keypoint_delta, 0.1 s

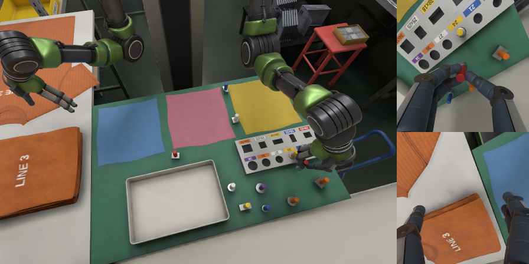R -502 558 395, 0 100 0, 99 0 -12, 126, tips 0 -75 146, 12 74 147, -12 74 147. L 329 576 190, -4 100 3, 87 5 -49, 3, tips 0 11 145, 12 -10 146, -12 -7 146. Base. Camera 707, 0 89 46, 100 0 0

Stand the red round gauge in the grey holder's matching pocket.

L535499527498500501506501497t500492496i500509496m500507497 B500500500
